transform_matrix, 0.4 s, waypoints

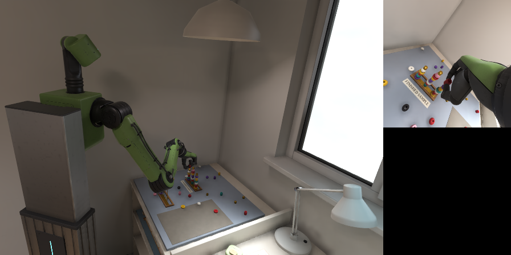R 474 -403 924, 5 -18 -98, 83 -54 14, 4, tips 18 33 106, 19 58 109, 6 44 67, -10 42 59. Base. Camera -734 -671 1624, 92 21 -33, 25 -97 7
matrix: 0.554 0.831 0.049 0.474 0.823 -0.539 -0.180 -0.403 -0.123 0.140 -0.982 0.924; gripper: 0.004; thumb: 0.018 0.033 0.106; index: 0.019 0.058 0.109; middle: 0.006 0.044 0.067; ring: -0.010 0.042 0.059
base: 0.000 0.000 0.000

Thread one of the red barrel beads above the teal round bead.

matrix: 0.393 0.916 0.081 0.412 0.916 -0.383 -0.116 -0.318 -0.075 0.120 -0.990 0.925; gripper: 0.000; thumb: 0.018 0.035 0.105; index: 0.019 0.054 0.107; ring: -0.010 0.041 0.059
base: 0.000 0.000 0.001
